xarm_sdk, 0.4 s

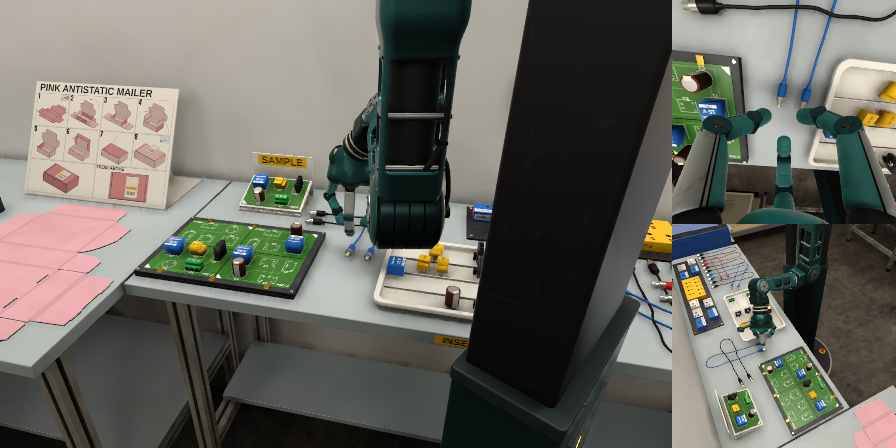R 324 -183 84, 1 0 -100, -100 -8 -1, 35, tips 0 -26 152, 22 13 152, -22 13 152. Base. Camera -211 431 534, 60 -64 -49, -73 -68 -1
arm.set_servo_cartesian([324.4, -182.9, 83.9, -179.7, 0.0, -85.2])
arm.set_gripper_position(203)
arm.move_thumb(0.0, -26.0, 152.5)
arm.move_index(22.4, 12.9, 152.1)
arm.move_middle(-22.5, 13.0, 152.5)
base.move(0.0, 0.0, 0.0)

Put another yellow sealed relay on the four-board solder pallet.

arm.set_servo_cartesian([231.1, -267.6, 82.9, -179.9, -0.2, -101.7])
arm.move_thumb(0.0, -26.2, 152.6)
arm.move_index(22.8, 13.0, 152.2)
arm.move_middle(-22.3, 13.1, 152.1)
base.move(-0.1, 0.1, 0.0)
